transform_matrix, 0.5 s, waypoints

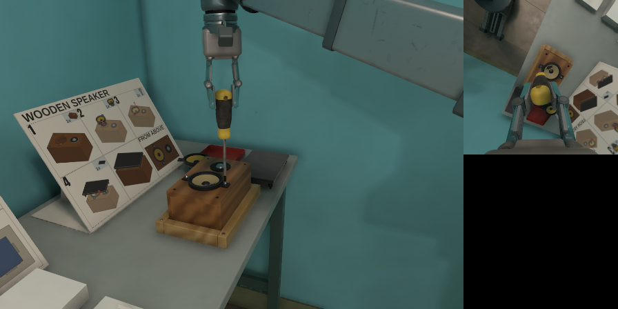R 703 -330 294, -4 7 -100, 86 50 0, 32. Base. Camera 438 286 466, 34 -85 -40, -93 -37 -1
matrix: -0.502 0.864 -0.042 0.703 0.861 0.503 0.067 -0.330 0.079 -0.003 -0.997 0.294; gripper: 0.032
base: 0.000 0.000 0.000

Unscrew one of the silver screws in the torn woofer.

matrix: 0.687 0.724 0.052 0.702 0.722 -0.689 0.058 -0.330 0.078 -0.002 -0.997 0.294; gripper: 0.023
